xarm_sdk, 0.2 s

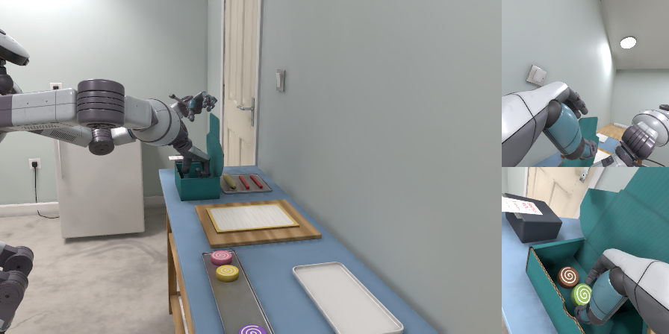R 829 -88 35, 0 0 -100, 93 37 0, 33, tips 21 21 154, 21 95 155, 9 54 91. L 872 51 296, -29 -88 -37, -60 47 -65, 63, tips 21 -16 153, 30 -99 155, 6 -100 154. Base. Camera 459 -1631 531, 35 90 -26, 94 -35 3
right.set_servo_cartesian([829.2, -88.0, 35.1, 179.7, 0.1, 111.6])
right.set_gripper_position(238)
right.move_thumb(21.3, 20.7, 153.5)
right.move_index(21.5, 94.7, 154.9)
right.move_middle(8.7, 54.2, 91.3)
left.set_servo_cartesian([872.1, 50.5, 296.2, -119.6, -41.7, -177.5])
left.set_gripper_position(450)
left.move_thumb(21.3, -16.4, 153.2)
left.move_index(29.8, -99.5, 154.7)
left.move_middle(6.0, -100.1, 154.2)
base.move(0.0, 0.0, 0.0)

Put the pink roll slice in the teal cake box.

right.set_servo_cartesian([828.2, -87.9, 57.1, 179.7, 0.1, 111.6])
right.set_gripper_position(278)
right.move_thumb(21.3, 15.7, 153.5)
right.move_index(21.5, 99.7, 154.9)
right.move_middle(8.7, 54.2, 91.4)
left.set_servo_cartesian([872.0, 50.5, 296.4, -119.6, -41.6, -177.5])
left.set_gripper_position(453)
left.move_thumb(21.0, -16.2, 153.2)
left.move_index(29.7, -99.7, 154.7)
left.move_middle(6.0, -100.3, 154.2)
base.move(0.1, -0.1, 0.0)
